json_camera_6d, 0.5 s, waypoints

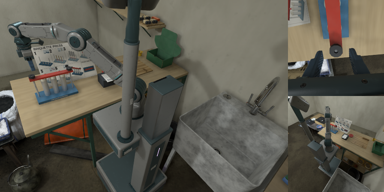R -691 -182 1027, -11 76 64, 59 57 -57, 50. Base. Camera 866, 11 -76 -65
{"arm": {"position": [-0.691, -0.182, 1.027], "rotation": [0.798, -0.317, 0.513, 0.593, 0.568, -0.571], "gripper": 0.050}, "base": [0.000, 0.000, 0.000]}

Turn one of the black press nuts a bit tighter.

{"arm": {"position": [-0.711, -0.153, 1.035], "rotation": [0.451, -0.541, 0.710, 0.885, 0.371, -0.280], "gripper": 0.050}, "base": [0.000, 0.000, -0.001]}
